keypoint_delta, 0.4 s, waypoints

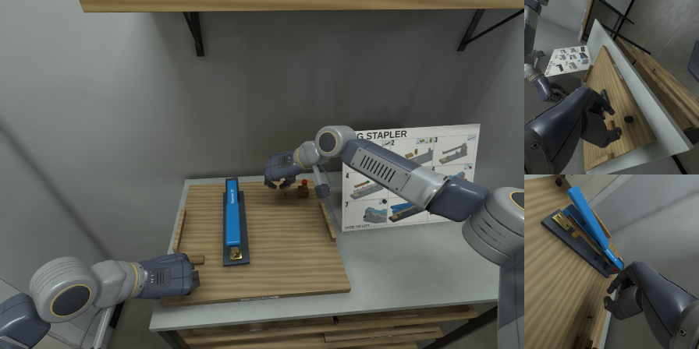R 46 475 490, 1 93 37, -100 0 4, 0, tips 16 36 121, 17 56 122, 6 43 72, -10 40 64, -21 39 58. L -178 534 236, -7 90 43, -99 0 -15, 16, tips 15 -25 124, 15 -68 125, 6 -44 74, -10 -40 66, -22 -39 60. Base. Camera 611, 0 66 75, 100 0 0

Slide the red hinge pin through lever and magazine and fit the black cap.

R571513538533483529500483538t499488503i497513503m500500502r501500501l500500502 L501508496506500501497500499t500500501i500500500r500500500l500500500
